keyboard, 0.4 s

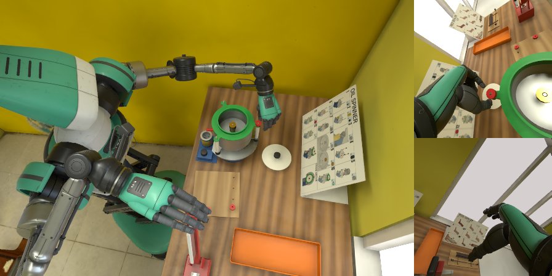R -94 557 149, 46 87 -19, 80 -50 -33, 96, tips 15 -12 123, 21 106 124, 4 106 125, -13 107 122, -28 104 102. L 152 899 572, -1 100 1, -24 -1 97, 20, tips 16 -21 125, 15 -68 125, 6 -43 74, -10 -40 66, -21 -39 60. Base. Camera 1129, -7 86 50, 100 8 0

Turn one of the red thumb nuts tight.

L> a28 w16 x5 thumb 1 0 0 B 0 0 -0.1
